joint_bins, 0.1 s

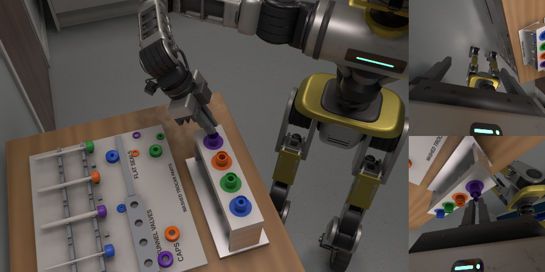R joints 109 94 -100 124 -58 88 -69, 286 -293 182, -9 49 -87, -98 -18 0, 9. L joints 151 40 -109 108 140 -99 64, 307 150 382, 0 0 -100, 0 -100 0, 110. Torso joints 421. Base. Camera 848 -81 910, -57 -23 -79, -37 93 0

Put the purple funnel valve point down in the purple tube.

126 128 127 129 126 125 128 18 128 128 128 128 128 128 128 255 128 128 128 128
